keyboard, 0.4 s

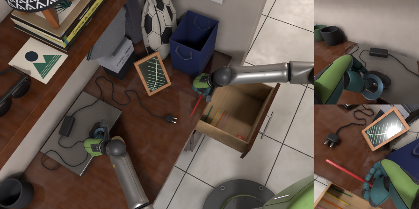R 93 1163 539, 13 99 -8, -85 15 51, 0, tips 18 36 106, 19 53 108, 6 44 67, -10 41 60, -22 40 55. L -380 1129 340, -14 82 56, 97 0 24, 0, tips 15 -35 125, 16 -58 126, 7 -44 68, -10 -41 61, -21 -40 55. Camera 1447, -9 92 39, 100 10 0

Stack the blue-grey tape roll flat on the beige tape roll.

R> a25 f14 w11 L> x1
